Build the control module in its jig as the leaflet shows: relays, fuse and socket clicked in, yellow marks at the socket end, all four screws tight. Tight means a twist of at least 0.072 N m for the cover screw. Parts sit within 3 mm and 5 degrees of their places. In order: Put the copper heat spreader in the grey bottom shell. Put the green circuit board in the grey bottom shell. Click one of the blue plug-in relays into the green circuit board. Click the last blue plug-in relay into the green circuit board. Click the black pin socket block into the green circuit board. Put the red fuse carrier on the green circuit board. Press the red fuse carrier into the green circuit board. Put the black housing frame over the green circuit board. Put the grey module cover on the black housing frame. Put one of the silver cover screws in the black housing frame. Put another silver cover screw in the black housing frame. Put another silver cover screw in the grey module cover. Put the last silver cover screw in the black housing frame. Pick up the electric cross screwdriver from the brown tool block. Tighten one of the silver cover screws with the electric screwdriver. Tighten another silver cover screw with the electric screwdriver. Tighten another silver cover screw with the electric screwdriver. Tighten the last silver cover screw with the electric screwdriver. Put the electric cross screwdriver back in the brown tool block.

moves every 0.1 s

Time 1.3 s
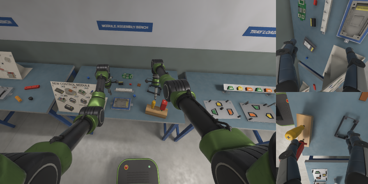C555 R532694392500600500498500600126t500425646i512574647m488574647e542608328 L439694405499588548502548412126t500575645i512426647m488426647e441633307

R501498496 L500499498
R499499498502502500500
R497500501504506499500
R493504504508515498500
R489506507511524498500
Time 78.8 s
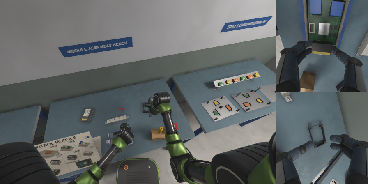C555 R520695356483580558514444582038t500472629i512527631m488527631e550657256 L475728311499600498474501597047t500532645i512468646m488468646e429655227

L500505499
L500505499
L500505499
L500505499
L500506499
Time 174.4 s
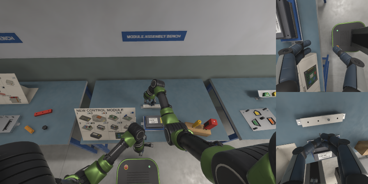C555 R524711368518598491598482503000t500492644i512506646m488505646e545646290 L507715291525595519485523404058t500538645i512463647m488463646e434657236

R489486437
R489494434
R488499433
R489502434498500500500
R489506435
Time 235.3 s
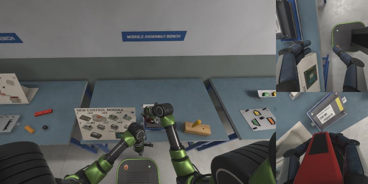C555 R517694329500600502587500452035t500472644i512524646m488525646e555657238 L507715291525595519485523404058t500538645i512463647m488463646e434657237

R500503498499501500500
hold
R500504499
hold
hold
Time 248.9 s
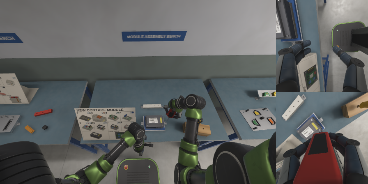C555 R556678334501600501584500445035t500472645i512523646m488525646e552658246 L507715291525595519485523404058t500538645i512463647m488463646e434657237

R560488527500523500500
R563494528500525500500
R563497528500527500500
R564498527500528499500
R564499523500529499500
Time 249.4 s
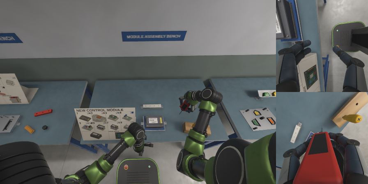C555 R580677344500600500562500421035t500472645i512523646m488525646e558657259 L507715291525595519485523404058t500538645i512463647m488463646e434657237

R565499517500529499500
R565499503500529499500
R564498487501529499500
R559498469501529499500
R552499456501528499500
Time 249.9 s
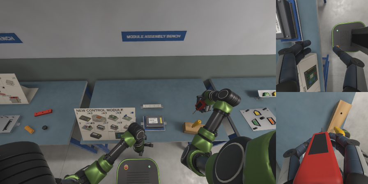C555 R608677343500600501521501402035t500472645i512523646m488525646e564655263 L507715291525595519485523404058t500538645i512463647m488463646e433657236

R547500448500527499500
R543503445500525499500
R539513448500522499500
R534524454499519500500
R523532467499514500500
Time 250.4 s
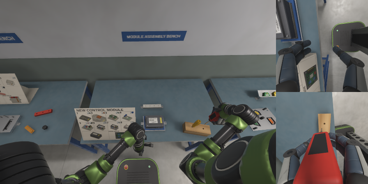C555 R626681323500600501489501401035t500472645i512523646m488525646e562657255 L507715291525595519485523404058t500538645i512463647m488463646e434657237

R512533481499509499500
R503524492
R500512497500502499500
hold
hold
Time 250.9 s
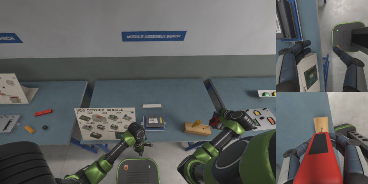C555 R628689320500600500483500402035t500472645i512523646m488525646e559657252 L507715291525595519485523404058t500538645i512463647m488463646e434657237

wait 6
R498497498
hold
hold
hold
hold
R498499500
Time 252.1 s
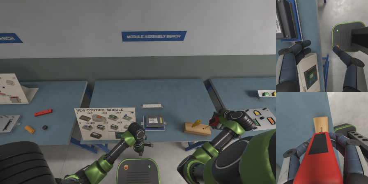C555 R628689320500600500483500402035t500472645i512523646m488525646e558657252 L507715291525595519485523404058t500538645i512463647m488463646e434657237

R497500500
R496500500
R496501500
R497501500
R498503499
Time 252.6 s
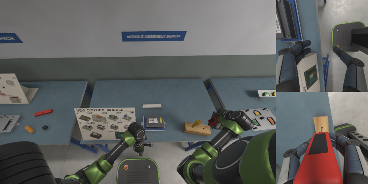C555 R627690320500600500483500402035t500472645i512523646m488525646e558657251 L507715291525595519485523404058t500538645i512463647m488463646e434657237

R498504499
R498505498
R499505499
R499505499
R499505499
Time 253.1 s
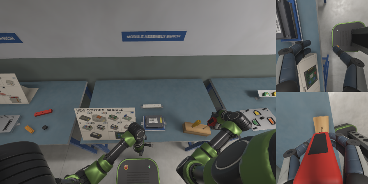C555 R627693321500600500483500402035t500472645i512523646m488525646e557657251 L507715291525595519485523404058t500538645i512463647m488463646e434657237

R499505498
R499505498
R499505498
R499505499
R499505499
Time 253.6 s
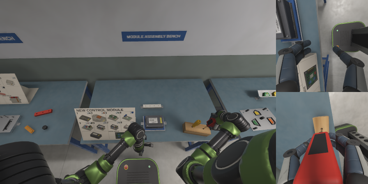C555 R627696321500600500483500402035t500472645i512523646m488525646e557657251 L507715291525595519485523404058t500538645i512463647m488463646e434657237

R499505499
R499505499
R499505498
R499505498
R499505498
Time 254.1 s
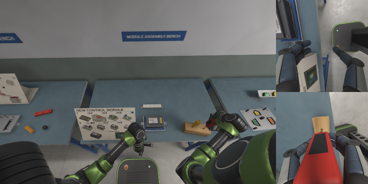C555 R627699321500600500483500402035t500472645i512523646m488525646e556657250 L507715291525595519485523404058t500538645i512463647m488463646e434657237

R499505499
R499505499
R499505499
R499505499
R499504499
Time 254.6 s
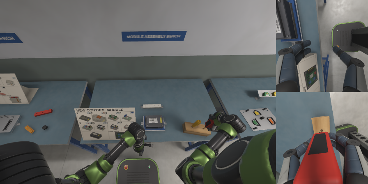C555 R627702321500600500483500402035t500472645i512523646m488525646e556657250 L507715291525595519485523404058t500538645i512463647m488463646e434657237

R499504499
R499505499
R499505499
R499505499
R499505499
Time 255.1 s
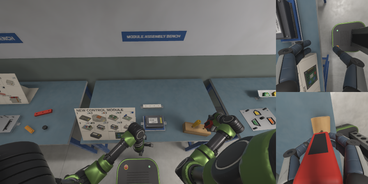C555 R627704321500600500483500402035t500472645i512523646m488525646e556657250 L507715291525595519485523404058t500538645i512463647m488463646e434657237

R499505499
R499505498
R499505498
R499505498
R499505499
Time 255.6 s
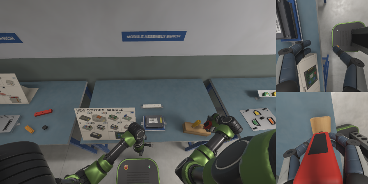C555 R627708320500600500483500402035t500472645i512523646m488525646e556658250 L507715291525595519485523404058t500538645i512463647m488463646e434657237

R499504499
R499503499
R499498499
hold
hold
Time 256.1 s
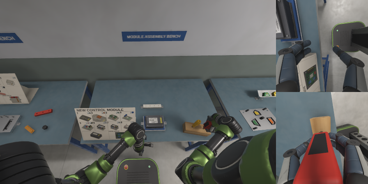C555 R627708321500600500483500402035t500472645i512523646m488525646e556658250 L507715291525595519485523404058t500538645i512463647m488463646e434657237

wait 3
R499499499t500527491i500476491m500475490
Rt500508498i500493498m500492498
Rt500499500i500501500m500501500
Rt500498500i500502500m500502500
Rt500497500i500503500m500503500
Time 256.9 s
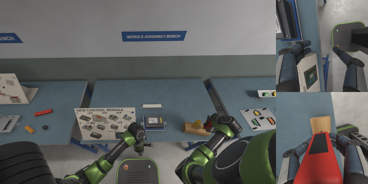C555 R627708321500600500483500402039t500470645i512525646m488527646e556658250 L507715291525595519485523404058t500538645i512463647m488463646e434657237

Rt500496500i500504500m500504500
Rt500493500i500509500m500507500
Rt500492500
Rt500493500
hold
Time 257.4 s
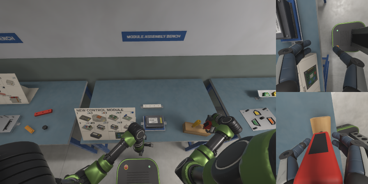C555 R627708321500600500483500402058t500460645i512535646m488535646e556658250 L507715291525595519485523404058t500538645i512463647m488463646e434657237

R499498499t500499501m500501501
R499490499t500502501
R499480499
R500467499t500503500
R499457499
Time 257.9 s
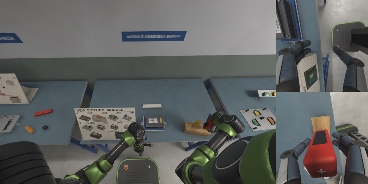C555 R627701321501600500483501402057t500462646i512535646m488536647e556658250 L507715291525595519485523404058t500538645i512463647m488463646e434657237

R500450499
R499447499t500501500
R499446498
R497447496
R489453489
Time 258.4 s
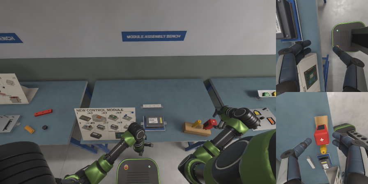C555 R626680320501600501483501402055t500463646i512535646m488536647e560657253 L507715291525595519485523404058t500538645i512463647m488463646e434657237

R481462481
R473474473
R470484470
R473491472
R479495478
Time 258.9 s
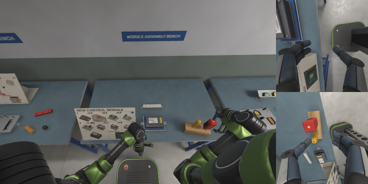C555 R616671310501600501483501402055t500463646i512535646m488536647e554658248 L507715291525595519485523404058t500538645i512463647m488463646e434657237

R488497487
R494499494
hold
hold
hold
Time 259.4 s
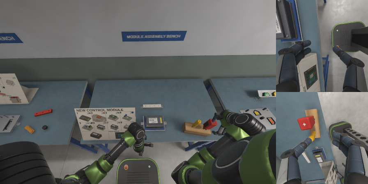C555 R614671308500600500483500402055t500463646i512535646m488536647e551658246 L507715291525595519485523404058t500538645i512463647m488463646e434657237

hold
hold
hold
hold
hold
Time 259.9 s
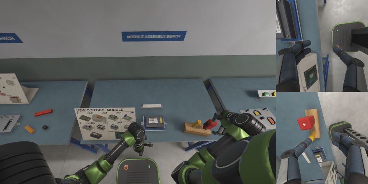C555 R614671308500600500483500402055t500463646i512535646m488536647e551658246 L507715291525595519485523404058t500538645i512463647m488463646e434657237

hold
hold
hold
hold
hold
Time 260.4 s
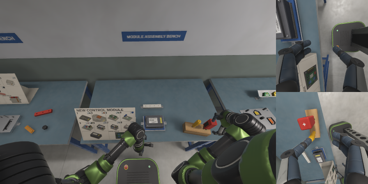C555 R614671308500600500483500402055t500463646i512535646m488536647e551658246 L507715291525595519485523404058t500538645i512463647m488463646e434657237

done
